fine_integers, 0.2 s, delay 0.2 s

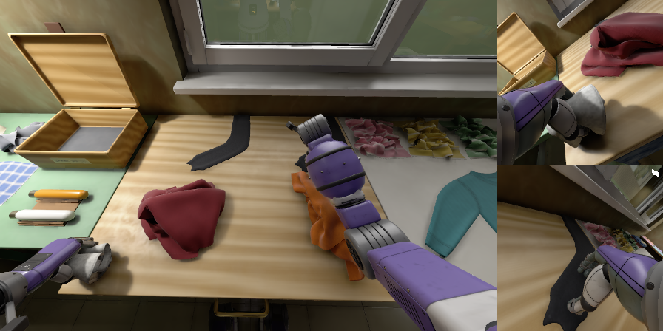R 579 -252 807, 1 -2 -100, 60 -80 2, 60, tips 15 9 124, 21 84 126, 4 84 125, -12 85 122. L 229 405 801, 3 0 -100, -100 1 -3, 21, tips 15 -27 124, 21 -64 125, 4 -63 126, -12 -57 122. Base. Head 0 53. Camera 166 0 1292, 61 0 -80, 0 -100 0
57924,-25175,80663,29582,9830,43,5965,1467,939,12427,2121,8390,12560,374,8419,12499,-1248,8473,12169,22874,40508,80130,-22000,22136,-403,2077,1530,-2739,12414,2101,-6380,12526,377,-6253,12567,-1233,-5724,12199,0,0,0,4,9189

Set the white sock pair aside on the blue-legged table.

57927,-25121,80594,29570,9849,77,5984,1476,881,12425,2118,8408,12560,378,8390,12503,-1244,8448,12169,22875,40528,80062,-22010,22144,-378,2336,1530,-2550,12539,2101,-6679,12625,377,-6542,12672,-1233,-6124,12299,-20,16,0,4,9181
